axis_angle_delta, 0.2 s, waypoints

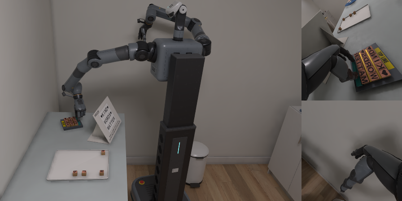R 498 86 551, 0 0 -100, 100 0 0, 96, tips 17 -13 122, 29 106 123, 6 107 125, -18 107 121. L 248 604 43, 3 7 -100, 95 30 5, 21, tips 16 -21 123, 26 -71 125, 6 -45 63, -14 -43 57. Base. Camera -1386 691 959, 85 -32 -42, -32 -94 8

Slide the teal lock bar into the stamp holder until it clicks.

right position: 0.0 0.0 0.0
left position: -0.2 0.0 0.0; rotation: -0.98 0.21 0.00 0.5; gripper: 0.6; thumb: 0.3 -1.6 -0.3; index: -0.2 1.6 -0.4; middle: 0.0 0.0 0.0; ring: 0.0 0.0 0.0
base: 0.0 0.0 0.0
